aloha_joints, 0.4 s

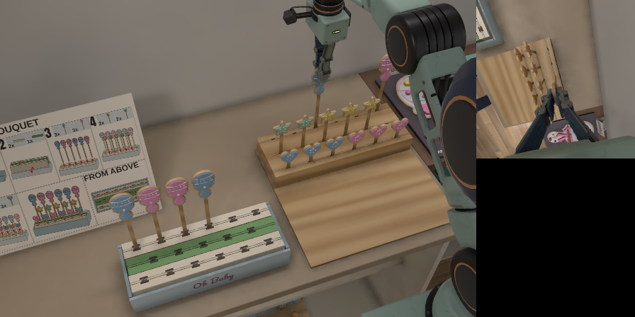R joints 0 51 -3 56 2 73 -93, 677 -23 243, 0 -1 -100, 100 1 0, 8. Torso joints 435. Base. Camera -210 452 1095, 62 -18 -76, -32 -95 -3
[0.004, 0.888, -0.058, 0.971, 0.036, 1.279, -1.628, 0.06, 0.435, 0.000, 0.000, 0.000]

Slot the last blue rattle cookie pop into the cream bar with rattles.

[-0.039, 0.848, -0.096, 0.865, 0.063, 1.428, -1.610, 0.05, 0.434, 0.000, 0.000, 0.000]
